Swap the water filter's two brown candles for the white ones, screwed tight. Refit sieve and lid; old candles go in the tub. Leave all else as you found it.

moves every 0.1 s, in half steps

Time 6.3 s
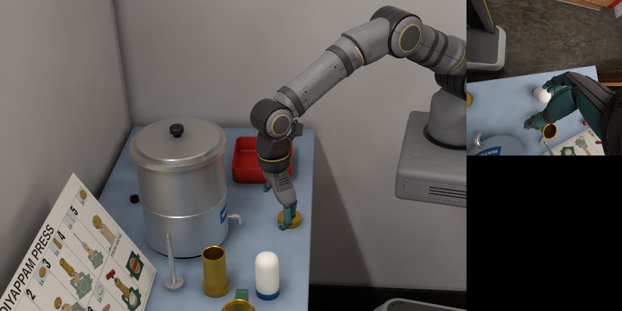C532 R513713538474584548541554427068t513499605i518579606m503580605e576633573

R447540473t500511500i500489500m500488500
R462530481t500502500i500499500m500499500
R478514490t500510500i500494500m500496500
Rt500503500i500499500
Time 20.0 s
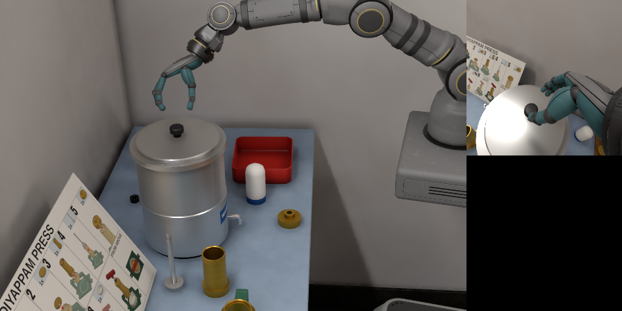C532 R462676585497586450400500505046t513510605i518569606m504569605e568633603

R498556486t500500499i500499500m500499500
R498554486t501508499i500496499m500498499
R499546490t500501500i500499500m500499500e494510489
R500534494t500505500i500496500m500497500
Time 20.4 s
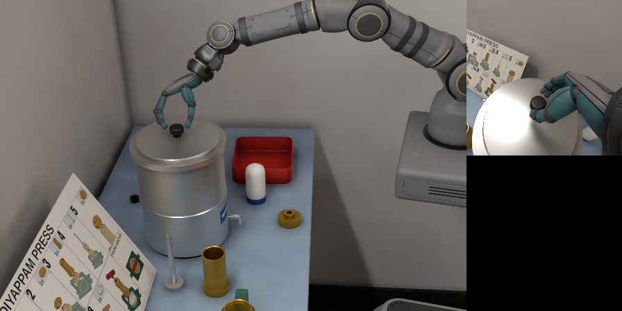C532 R462686582497586450400500505039t513514604i518565605m504566605e567635602

R501518496t500498500i500501500m500499500
Rt500499500
Ri500501500
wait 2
Rt500505500i500495500m500496500
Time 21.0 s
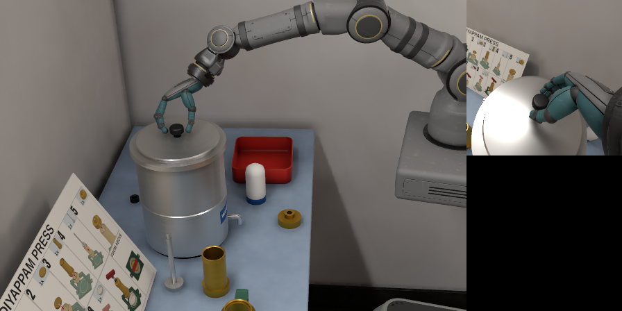C532 R462688582497586450400500505039t513514604i518565605m504565605e567635601

hold
Ri500495500m500496500
Rt500504500i500495500m500496500
Rt500504500i500495500m500496500
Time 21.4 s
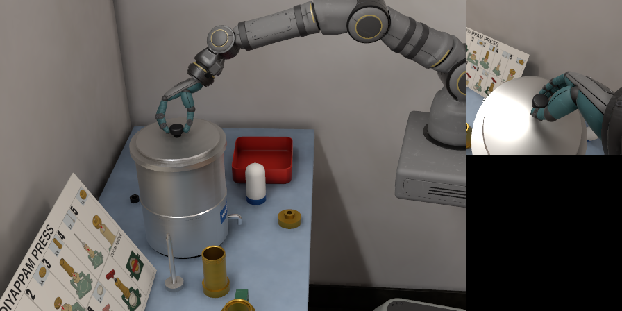C532 R462688582497586450400500505028t513519604i518559605m504560605e567635601

Ri500495500m500496500
Rt500501500i500499500m500501500
Rt500507498i500495498m500499499
Rt501515496i500491497m500496498
Rt501516496i500490497
R501490502t501512497i499492498m500496499
R501474502
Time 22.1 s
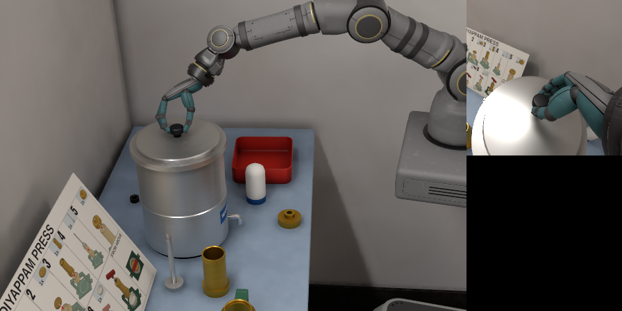C532 R462687582497586450400500505025t513521604i518557605m504559604e567635601

R511458496500496500500
R532450483500494500500t502513497i500491498
R560452466500488500500t502515496i500490497m500495499
R585460450500484500500t502517495i500488497
